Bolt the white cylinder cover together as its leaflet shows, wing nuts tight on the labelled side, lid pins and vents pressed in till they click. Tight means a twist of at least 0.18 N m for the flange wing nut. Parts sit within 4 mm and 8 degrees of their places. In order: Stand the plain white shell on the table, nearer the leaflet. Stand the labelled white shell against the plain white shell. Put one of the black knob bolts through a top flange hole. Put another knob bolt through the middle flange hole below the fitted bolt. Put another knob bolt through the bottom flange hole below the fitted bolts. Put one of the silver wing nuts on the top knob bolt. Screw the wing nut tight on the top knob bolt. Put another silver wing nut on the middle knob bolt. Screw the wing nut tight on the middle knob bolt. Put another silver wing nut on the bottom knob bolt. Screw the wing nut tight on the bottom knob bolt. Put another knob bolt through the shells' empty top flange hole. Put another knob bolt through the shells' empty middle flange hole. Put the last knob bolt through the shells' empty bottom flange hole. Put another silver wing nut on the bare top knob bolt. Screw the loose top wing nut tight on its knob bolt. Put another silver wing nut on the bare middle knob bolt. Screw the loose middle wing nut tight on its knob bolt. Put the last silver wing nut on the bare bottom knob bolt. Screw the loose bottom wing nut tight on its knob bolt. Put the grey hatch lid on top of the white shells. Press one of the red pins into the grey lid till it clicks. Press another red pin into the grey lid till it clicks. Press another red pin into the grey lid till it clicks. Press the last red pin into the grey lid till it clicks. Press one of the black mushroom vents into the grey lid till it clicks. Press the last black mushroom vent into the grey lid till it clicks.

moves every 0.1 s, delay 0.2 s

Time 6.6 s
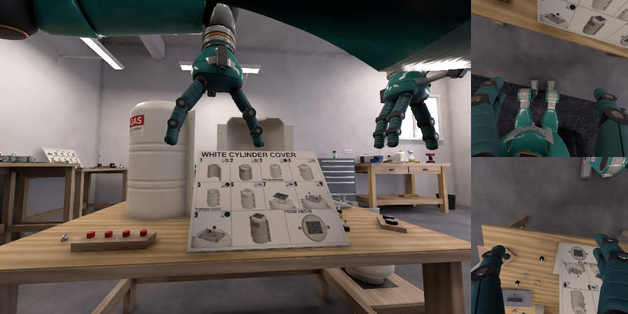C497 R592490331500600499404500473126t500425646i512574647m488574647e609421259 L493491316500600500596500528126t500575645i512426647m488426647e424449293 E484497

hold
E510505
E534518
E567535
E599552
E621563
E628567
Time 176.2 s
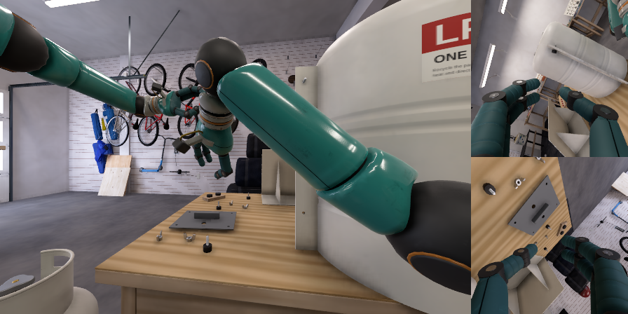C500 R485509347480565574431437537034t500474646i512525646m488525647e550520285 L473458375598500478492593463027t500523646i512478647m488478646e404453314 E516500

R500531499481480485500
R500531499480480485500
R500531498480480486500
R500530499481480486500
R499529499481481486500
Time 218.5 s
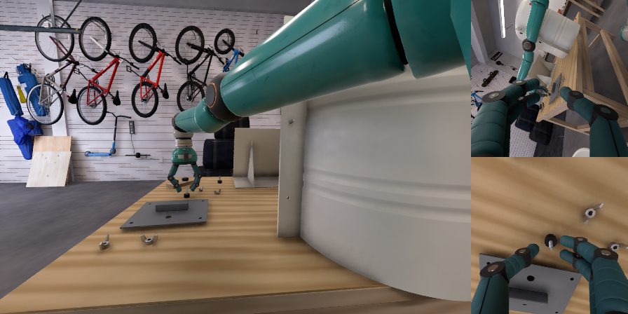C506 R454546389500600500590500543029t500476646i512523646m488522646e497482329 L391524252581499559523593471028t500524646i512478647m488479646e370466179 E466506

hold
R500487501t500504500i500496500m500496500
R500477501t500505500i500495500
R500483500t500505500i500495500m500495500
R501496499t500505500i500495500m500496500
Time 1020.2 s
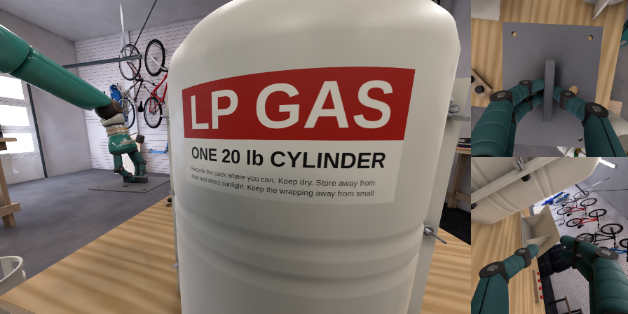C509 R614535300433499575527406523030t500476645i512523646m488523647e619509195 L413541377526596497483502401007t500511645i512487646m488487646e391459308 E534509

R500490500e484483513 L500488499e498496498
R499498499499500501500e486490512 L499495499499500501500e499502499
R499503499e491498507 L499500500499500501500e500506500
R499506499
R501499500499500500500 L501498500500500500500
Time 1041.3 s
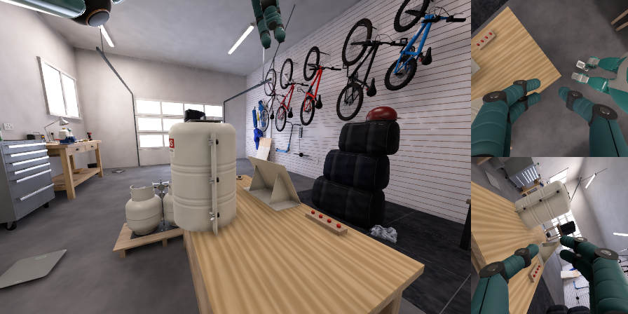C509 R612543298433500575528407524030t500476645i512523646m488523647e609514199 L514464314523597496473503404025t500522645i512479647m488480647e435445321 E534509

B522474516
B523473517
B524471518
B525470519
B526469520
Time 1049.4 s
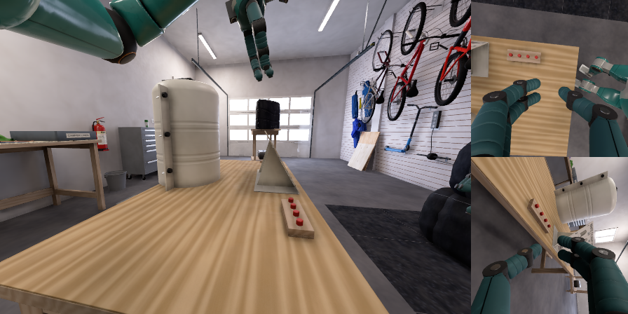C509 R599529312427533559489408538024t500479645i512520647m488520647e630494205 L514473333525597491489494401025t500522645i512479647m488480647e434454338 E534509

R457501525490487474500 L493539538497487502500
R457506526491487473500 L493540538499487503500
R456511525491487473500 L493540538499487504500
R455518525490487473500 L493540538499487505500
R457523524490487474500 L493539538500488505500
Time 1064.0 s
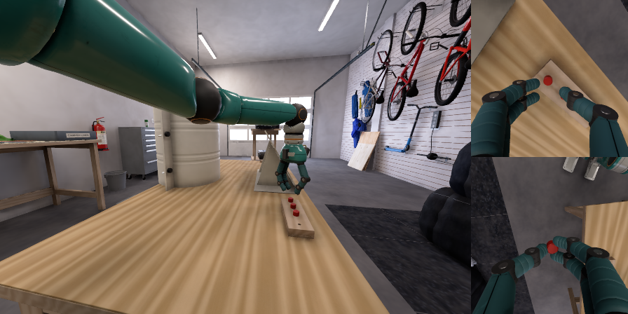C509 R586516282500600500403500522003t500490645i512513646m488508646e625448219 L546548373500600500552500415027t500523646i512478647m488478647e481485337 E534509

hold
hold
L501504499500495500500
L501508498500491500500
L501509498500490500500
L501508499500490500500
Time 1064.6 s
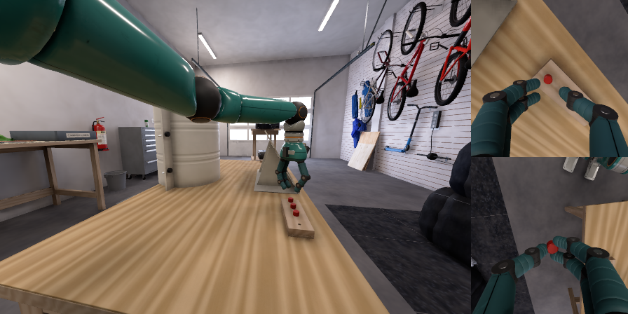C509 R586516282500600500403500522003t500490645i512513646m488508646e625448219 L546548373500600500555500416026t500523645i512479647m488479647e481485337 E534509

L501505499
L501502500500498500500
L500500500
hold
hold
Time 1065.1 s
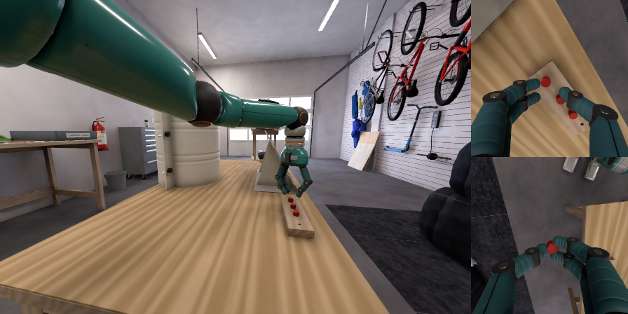C509 R586516282500600500403500522003t500490645i512513646m488508646e625448219 L547551372500600500565500424026t500523645i512479647m488479647e482487336 E534509

L499504501m500501500
L499508501t500495499i500504499m500504499
L499513501t500498500i500502500m500502500
L499515502t500494498i500505498m500505498
L499513501t500500501i500500501m500499500
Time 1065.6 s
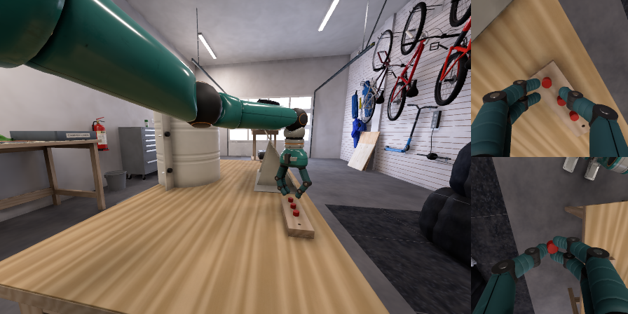C509 R586516282500600500403500522003t500490645i512513646m488508646e625448219 L546553373500600500565500424024t500521645i512479647m488480647e481488336 E534509

L500509501t500501501i500499501
L500505500m500498501
L500504500
hold
Lt500502500m500498501
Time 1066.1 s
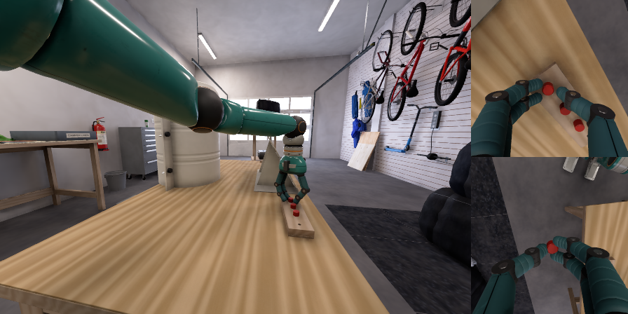C509 R586516282500600500403500522003t500490645i512513646m488508646e625448219 L546558373500600500565500424019t500519645i512482646m488482646e482491335 E534509

Lt500497501i500503501m500502501
L500503500t500496500i500504500m500503500
Lt500495500i500505500m500504500
Lt500494500i500506500m500505500
Li500505500
Lt500500499i500500499m500504500
Lt500501499i500500499m500505500
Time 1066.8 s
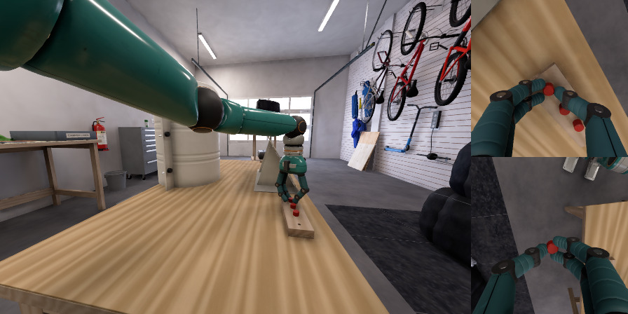C509 R586516282500600500403500522003t500490645i512513646m488508646e625448219 L546557373500600500565500424011t500515646i512486647m488486646e482491335 E534509

Lm500505500
Lm500504500
Lm500504500
Lm500504500
L500502499t500489496i500508497m500507497
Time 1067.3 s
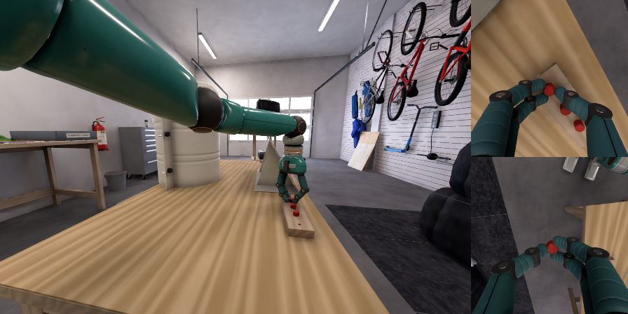C509 R586516282500600500403500522003t500490645i512513646m488508646e625448219 L546557373500600500565500424010t500516645i512486646m488492646e482490335 E534509

L500500499t500478489i500516493m500515492
L500497500t500471483i500523489m500521488
L500492500t500475485i500524488m500516491
L500487500t500478488i500527487m500512494e498490503
L500484500t500484492i500524489m500507497
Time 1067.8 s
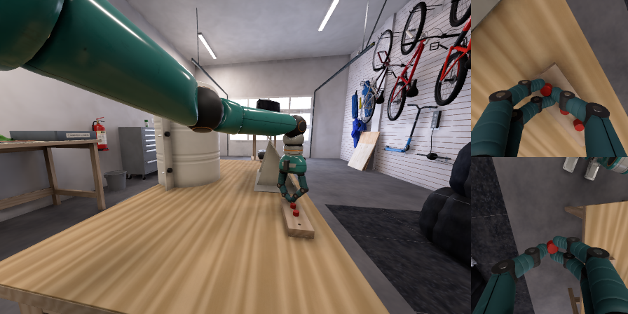C509 R586516282500600500403500522003t500490645i512513646m488508646e625448219 L546557373500600500565500424000t500509642i512485646m488503641e482490335 E534509

L500484500t500487494i500521491m500504498
L500488499
L500493500t500485493
hold
hold
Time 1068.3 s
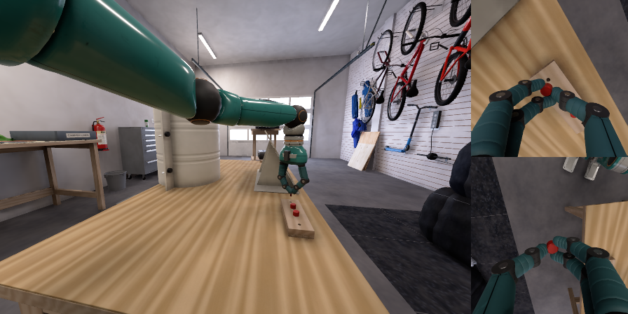C509 R586516282500600500403500522003t500490645i512513646m488508646e625448219 L546549373500600500565500424000t500510643i512486646m488504642e481486337 E534509

hold
R500498500 L500498500i500522490m500505497
R500492500e499492499 L500492501e501492499
R500485500e498484498 L500484501e502484497
R500479500e497479498 L501478500e502479496
R500476500501500500500e497478498 L500476500501500500500e501479497
R500476501e497478498 L500476500e501478496
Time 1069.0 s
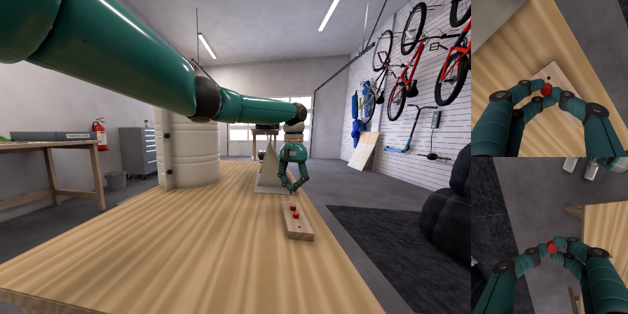C509 R586515282500600500403500522003t500490645i512513646m488508646e625447218 L546548373500600500565500424000t500510643i512485647m488503642e481485336 E534509

R500477500e497477498 L500476500e502477495
R500477500e496476498 L501477500t500486494i500523490e503476495
R501480500e496478499 L500480500e503478495
R500481500e497479499 L500481501e503480494
R500481500e496479499 L500481501e504480494
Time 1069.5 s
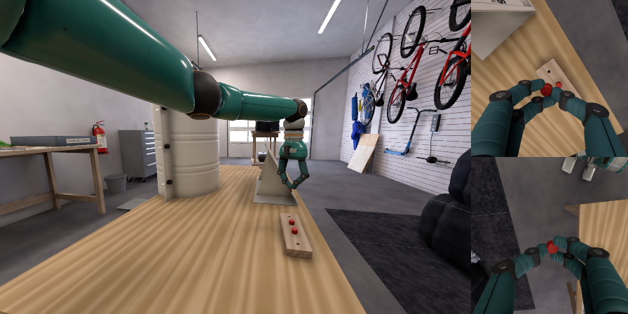C509 R586513281500600501403500522003t500490645i512513646m488508646e622445216 L546545372500600501565500424000t500510643i512486647m488503642e482483333 E534509

R500483500500500499500e496480499 L500483500e504481493
R500483500e496479499 L500483500e504480492
R500484500e496479498 L500484499e506480491
R500484500e495479498 L500485500e508480488
R500489500500500501500e495481499 L500490499e512482485
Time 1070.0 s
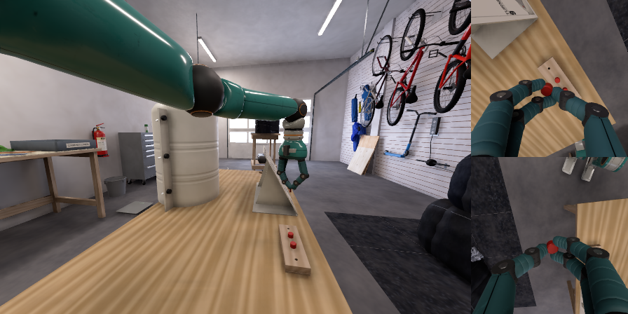C509 R585513280501600501403501522003t500490645i512513646m488508646e619444214 L545545371500600501565500424000t500510644i512486647m488504642e483483328 E534509

R500496500499500501500e496486500 L499499499e514488484
R500502500 L499504499499500501500e510496490
Le504502498
L501500501500500500500t500485493i500523489m500506497
hold
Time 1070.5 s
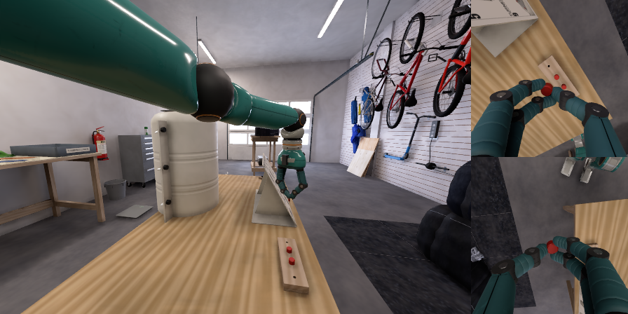C509 R584519279500600500403500522003t500490645i512513646m488508646e616447213 L543553370500600500565500424000t500510644i512486647m488504642e489486320 E534509

hold
R502494501500496500500 L501498498502502501500
R504488503500491499500 L502497496505505503500
R506479506500485499500 L503495494509510505500
R508470509499478498500 L505493490512514507500
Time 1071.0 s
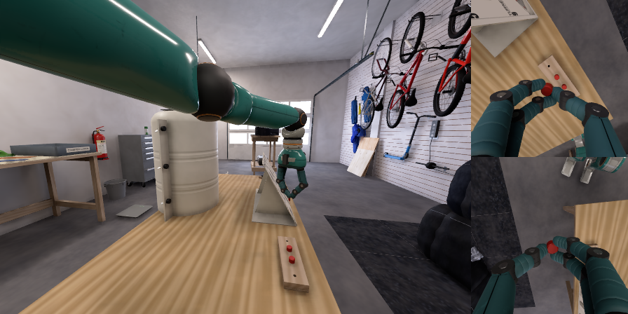C509 R584518279500600500402500520003t500490645i512513646m488508646e617446213 L544552370499600501564501423000t500510644i512486647m488504642e488485321 E534509

R511463511499472497500 L506491487515519509500
R512461511499468497500t500520489i500478488e493488505 L505489486517522510500
R513461511499466497500t500521489i500477488m500489496e492487506 L504489485517524511500
R512462511498466497500t500524486i500474486m500487494e492488507 L503489484516525511500e494487504
R511465510498466497500t500527484i500472485m500485493 L501489483514526510500e491486505
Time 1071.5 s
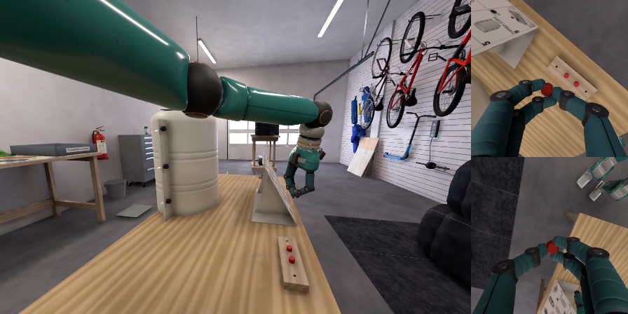C509 R590501284504600500403503476003t500490645i512513646m488508646e614442214 L546548365489596527537529412000t500511644i512486647m488504642e482483324 E534509

R511465510498466498500 L499487484513527509500e488486506
R510469509498466498500t500526484 L496487483511528509500e485487507
R509471508498466498500 L494487483510529509500i500524488e482486508
R509473507497465498500 L493484482508530508500t500483492i500525487m500506496e477483508
R508476506497466498500 L491483481506530507500e473482508
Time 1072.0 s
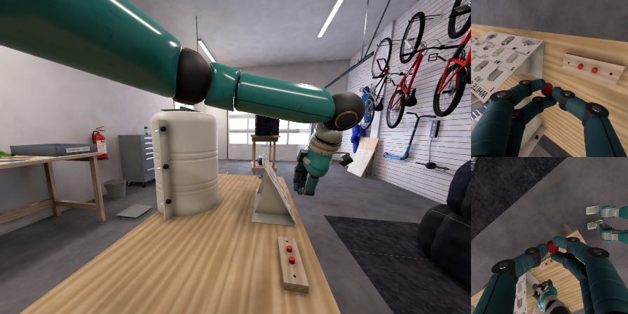C509 R596482290507600500437504422003t500491644i512513646m488508646e610437219 L546541357494582556484555418000t500511644i512486647m488504642e477476327 E534509

R507478506497467498500 L489481480505530507500t500480490i500527486m500508495e471480507
R507480505497466498500e490489505 L488480478505531507500t500478488i500529484m500510494e468479505
R506482505497466499500e490486503 L488476477504531506500t500477487i500530483m500511493e467477503
R505484504498466499500e491487502 L488474475503531507500
R505489503497466499500e493492502 L488473473502531509500m500510494
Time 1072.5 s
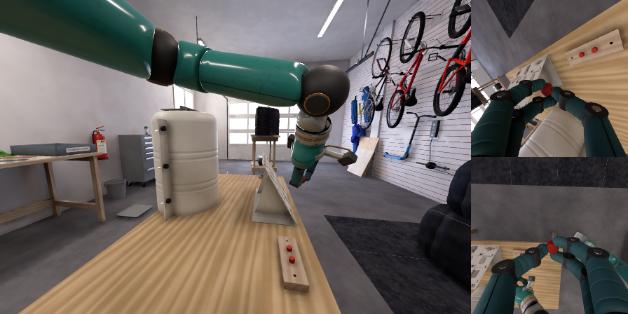C509 R600469293510599499498500400003t500491644i512513646m488508646e605433223 L542531346519575563436558450000t500510644i512487646m488505641e461466331 E534509

R504490502497466499500 L490469471502530509500
R504492502497466499500e496496501 L491466468502530510500
R503494501498466499500e497494499 L492464466502530511500
R502496500498470500500e499497498 L495462465501529513500
R502498499498475500500 L497460464500528515500
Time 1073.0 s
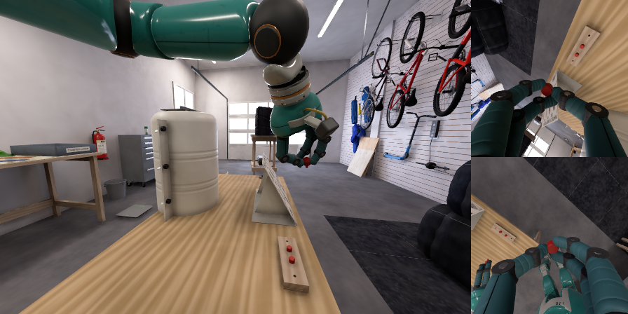C509 R603463295511599501559494419003t500491644i512513646m488508646e602429224 L536515330540578548411546499000t500510644i512487646m488506641e445452330 E534509

R501500500499482500500 L500458463499527516500
R501501500499489500500 L501459462498527517500
R501500500499495500500 L503459462497526517500
R500500500500498500500 L505458461497525518500
L506458461496525519500
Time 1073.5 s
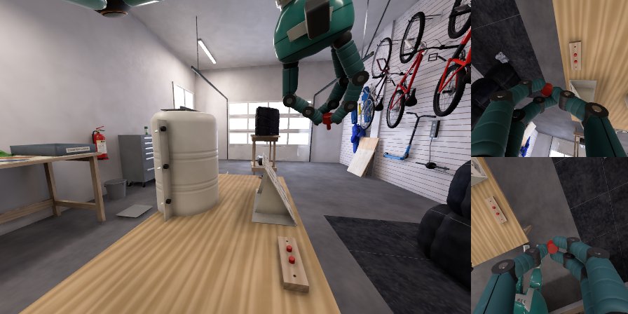C509 R604462295510599502586492450003t500491644i512513646m488508646e602428224 L535493309537589525415522547000t500510644i512487646m488506641e444437324 E534509

L507460462494524519500e540479483
L507465467494521518500
L506471473495518515500
L504480481497512510500
L502488488498507506500
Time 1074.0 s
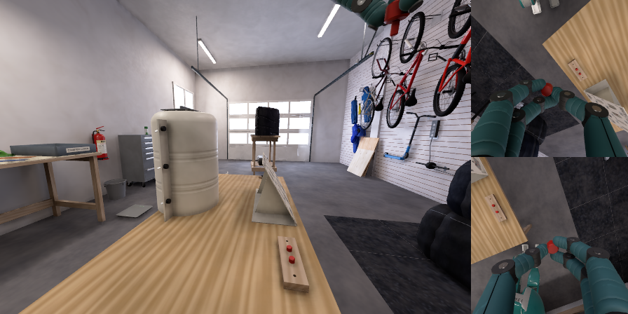C509 R604462295510599502587492452003t500491644i512513646m488508646e602429224 L537471289511599505441503581000t500510644i512487646m488506641e463426317 E534509

L501494494499503503500t500480490i500529484m500508495
L501498499500501501500t500486494i500525487m500504498
L500500500
hold
R500498500 L500499500
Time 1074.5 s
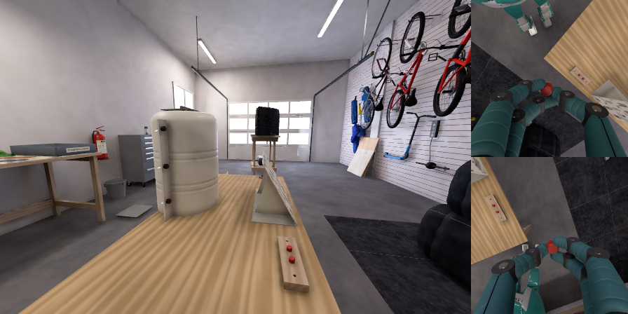C509 R604462295510599502587492451003t500491644i512513646m488508646e602429224 L538465282500600500452500588000t500511644i512487646m488506641e472424312 E534509

R499490499e500499501 L499492499e508510506
R498479497501500499500e499495502 L498481498501500499500e516516508
R499474498e495488500 L499476499e515511502
R499480499e491487502 L500480500t500482492i500525487m500506497e513508497
R501488501e490491504 L501487501t500483492i500524488m500505497e509507496
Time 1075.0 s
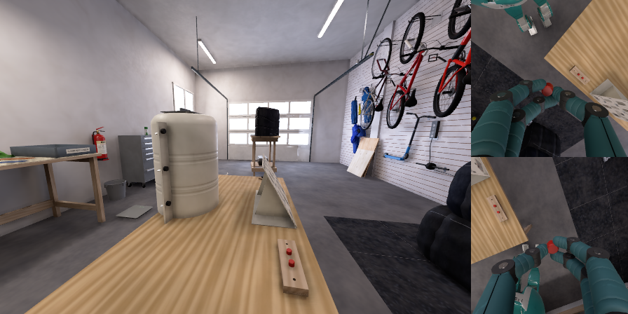C509 R603460294511599503587492451003t500491644i512513646m488508646e601431223 L537464281501600501452499588000t500511645i512487646m488505641e474431314 E534509

R503504504498500501500e495504507 L502501503499500501500t500484493
R502508504 L503505504499500501500
R501505502
hold
hold
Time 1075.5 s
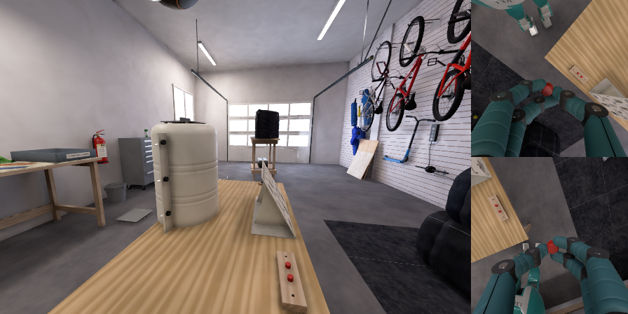C509 R603466294510600501587492451003t500491644i512513646m488508646e597439225 L538470281500600500452500588000t500511645i512487646m488506642e478444312 E534509

L499499499
B499501500
B499502500
B498504499
B497506499
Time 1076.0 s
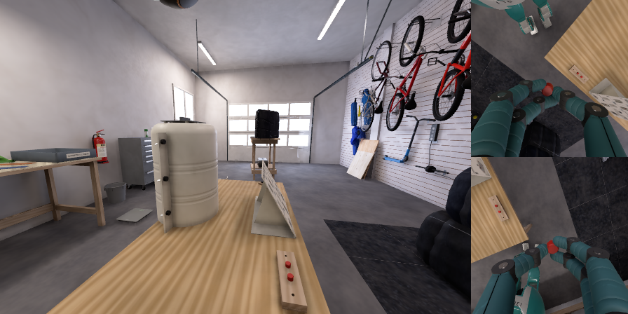C509 R603465294510599502587492451003t500491644i512513646m488508646e597438225 L537469281500600500452500588000t500511645i512487646m488506642e478444312 E534509

B495509499
B494511499
Rt500525485m500484492 B494512499
B493513499
B492515499
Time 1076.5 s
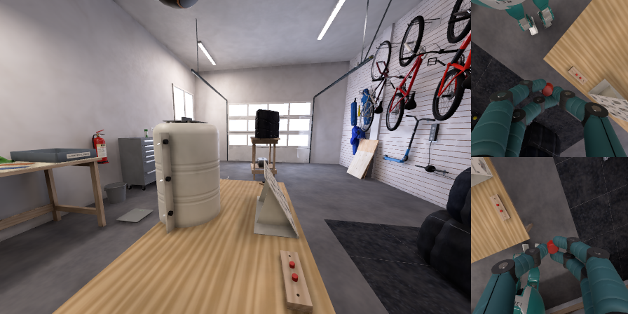C509 R603465294510599502587492451003t500491644i512513646m488508646e597438225 L537469281500600500452500588000t500511645i512487646m488506642e478444312 E534509

B490517498
B489519498
B489521498
B488522498
B487524497
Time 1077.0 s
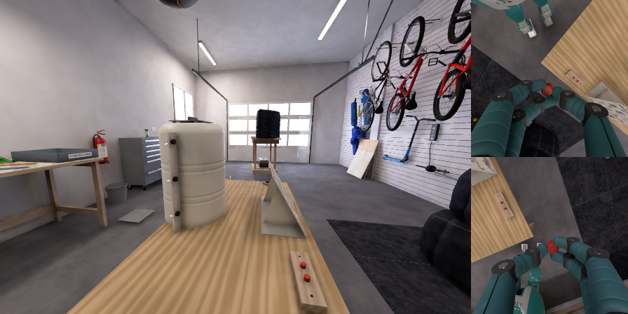C509 R603465294510599502587492451003t500491644i512513646m488508646e597438225 L537469281500600500452500588000t500511645i512487646m488506642e478444312 E534509

B486525497
B486527497
B485529498
B484530497
B483531497
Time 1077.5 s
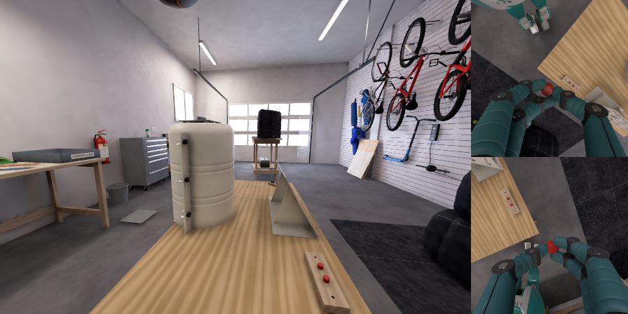C509 R603465294510599502587492451003t500491644i512513646m488508646e597438225 L537469281500600500452500588000t500511645i512487646m488506642e478444312 E534509

B483531497
B482532497
B481534496
B481535496
B481536496
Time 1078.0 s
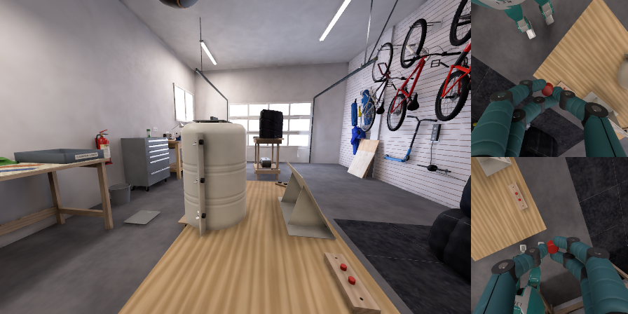C509 R603465294510599502587492451003t500491644i512513646m488508646e597438225 L537469281500600500452500588000t500511645i512487646m488506642e478444312 E534509

B481537497
B480538496
B479539496
B479539496
B479539496
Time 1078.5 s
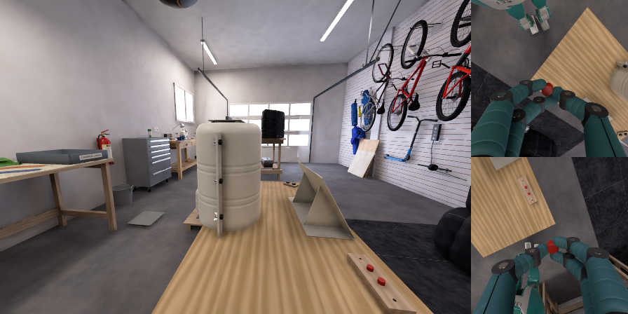C509 R603465294510599502587492451003t500491644i512513646m488508646e597438225 L537469281500600500452500588000t500511645i512487646m488506642e478444312 E534509

B478540496
B478540496
B478540496
B479540496
B479540496
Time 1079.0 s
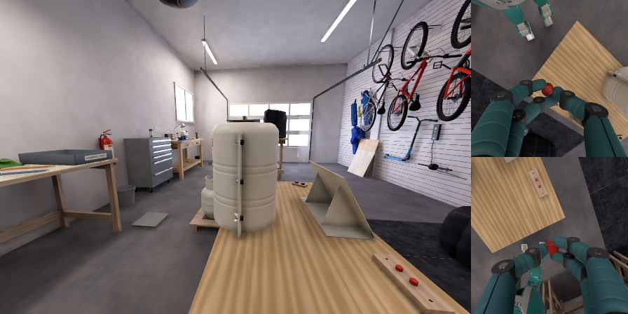C509 R603465294510599502587492451003t500491644i512513646m488508646e598438225 L537469281500600500452500588000t500511645i512487646m488506642e478444312 E534509

B479540496
B479539496
B478539496
B478539496
B479539496
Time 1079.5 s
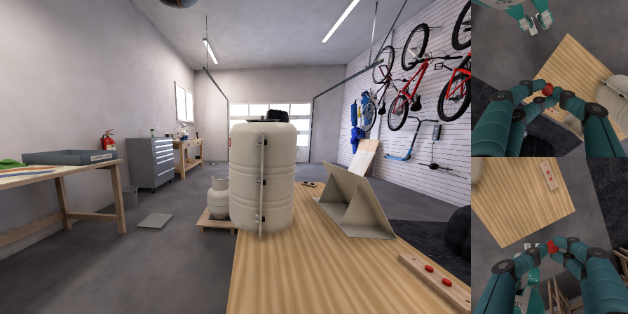C509 R603465294510599502587492451003t500491644i512513646m488508646e598438225 L537469281500600500452500588000t500511645i512487646m488506642e478444312 E534509

B480538496
B480537496
B480537496
B481536497
B481535497
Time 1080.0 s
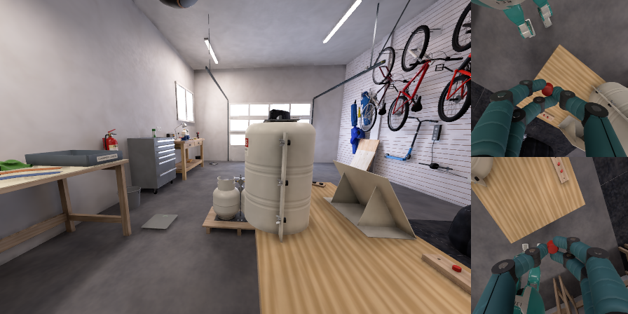C509 R603465294510599502587492451003t500491644i512513646m488508646e598438225 L537469281500600500452500588000t500511645i512487646m488506642e478444312 E534509

B481534496
B482533496
B483532497
B484530497
B484529497
